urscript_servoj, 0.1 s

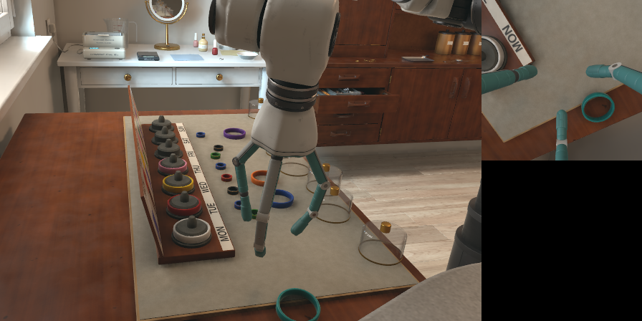R joints 106 8 -115 53 -73 86 120, 668 -15 86, -5 -15 -99, -20 97 -14, 70, tips 0 -42 199, 36 21 199, -36 21 200. Torso joints 265. Base. Camera 1024 429 438, -52 -76 -40, -84 54 6
servoj([1.8534, 0.1323, -2.0024, 0.9201, -1.2690, 1.4925, 2.0952])
rq_move(153)
set_thumb([0.000, -0.042, 0.199])
set_index([0.036, 0.021, 0.199])
set_middle([-0.036, 0.021, 0.200])
set_torso([0.265])
set_base([0.000, 0.000, 0.0000])

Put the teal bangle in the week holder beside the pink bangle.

servoj([1.7973, -0.0491, -2.0022, 0.7102, -1.2585, 1.5266, 2.0798])
rq_move(152)
set_index([0.035, 0.021, 0.199])
